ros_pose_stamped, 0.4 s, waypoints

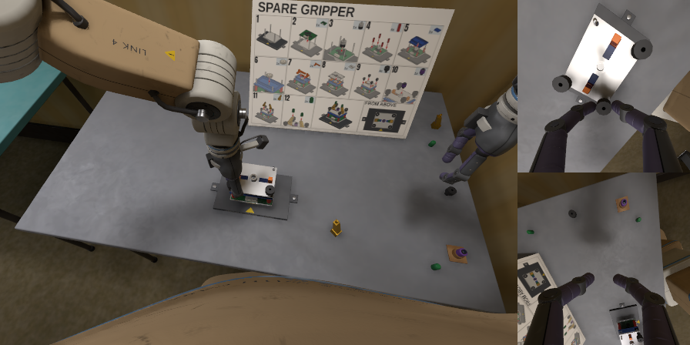R 303 -394 217, 0 0 -100, -85 52 0, 27, tips 0 -22 145, 0 22 146. L 358 34 110, 0 1 -100, -94 -33 0, 22, tips 0 19 146, 0 -19 146. Base. Head -5 60. Camera 86 -9 625, 50 -4 -87, -8 -100 0
right_pose: {position: {x: 0.3028, y: -0.3944, z: 0.2172}, orientation: {x: -0.490, y: 0.872, z: 0.001, w: 0.002}}
right_gripper: {position: 0.0274}
right_thumb: {thumb_x: 0.0000, thumb_y: -0.0222, thumb_z: 0.1455}
right_index: {index_x: 0.0000, index_y: 0.0218, index_z: 0.1462}
left_pose: {position: {x: 0.3576, y: 0.0336, z: 0.1104}, orientation: {x: -0.815, y: 0.579, z: 0.002, w: 0.003}}
left_gripper: {position: 0.0217}
left_thumb: {thumb_x: 0.0000, thumb_y: 0.0195, thumb_z: 0.1457}
left_index: {index_x: 0.0000, index_y: -0.0188, index_z: 0.1462}
base: {forward: 0.0000, left: 0.0000, turn_left: 0.000}
head: {pan: -0.085, tilt: 1.046}

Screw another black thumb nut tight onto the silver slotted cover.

right_pose: {position: {x: 0.3031, y: -0.3942, z: 0.2173}, orientation: {x: -0.490, y: 0.872, z: 0.001, w: 0.002}}
right_gripper: {position: 0.0271}
right_thumb: {thumb_x: 0.0000, thumb_y: -0.0223, thumb_z: 0.1455}
right_index: {index_x: 0.0000, index_y: 0.0219, index_z: 0.1462}
left_pose: {position: {x: 0.3572, y: 0.0339, z: 0.1102}, orientation: {x: -0.979, y: 0.203, z: 0.001, w: -0.001}}
left_gripper: {position: 0.0262}
left_thumb: {thumb_x: 0.0000, thumb_y: 0.0206, thumb_z: 0.1457}
left_index: {index_x: 0.0000, index_y: -0.0214, index_z: 0.1462}
